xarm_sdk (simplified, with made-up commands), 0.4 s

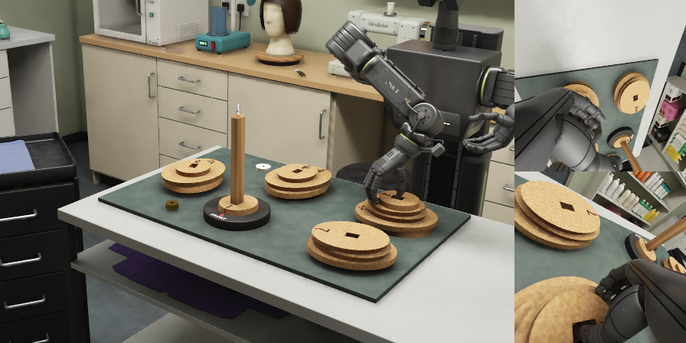R 499 81 939, -5 4 -100, 77 -64 -6, 42, tips 13 12 104, 17 67 106, 3 66 106, -11 67 102, -23 69 92. L 487 256 1132, 64 -77 0, 0 0 100, 45, tips 12 -10 104, 18 -68 105, 3 -68 105, -11 -68 102, -23 -70 92. Base. Camera 1923 733 1591, -76 -54 -36, -59 81 2
right.set_servo_cartesian([499.4, 80.7, 938.8, -176.7, 0.1, 50.1])
right.set_gripper_position(442)
right.move_thumb(12.8, 12.3, 104.3)
right.move_index(17.5, 67.2, 105.6)
right.move_middle(3.1, 66.4, 105.6)
right.move_ring(-10.8, 67.0, 102.2)
right.move_little(-23.5, 69.1, 91.6)
left.set_servo_cartesian([486.9, 256.0, 1131.5, 89.9, 0.1, 39.9])
left.set_gripper_position(478)
left.move_thumb(12.5, -10.3, 104.2)
left.move_index(17.6, -68.3, 105.5)
left.move_middle(3.2, -68.3, 105.4)
left.move_ring(-10.8, -68.1, 102.5)
left.move_little(-23.0, -70.1, 91.6)
base.move(0.0, 0.0, 0.0)

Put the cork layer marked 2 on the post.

right.set_servo_cartesian([499.8, 80.8, 936.8, -176.7, 0.1, 50.1])
right.set_gripper_position(339)
right.move_thumb(12.7, 17.3, 104.3)
right.move_index(17.5, 62.1, 105.6)
right.move_middle(3.1, 61.3, 105.5)
right.move_ring(-10.8, 62.0, 102.2)
right.move_little(-23.5, 64.1, 91.6)
left.set_servo_cartesian([487.4, 256.1, 1131.9, 89.9, 0.1, 39.9])
left.set_gripper_position(479)
left.move_thumb(12.6, -10.0, 104.1)
left.move_index(17.6, -68.9, 105.4)
left.move_ring(-10.8, -68.3, 102.5)
left.move_little(-22.6, -69.8, 91.5)
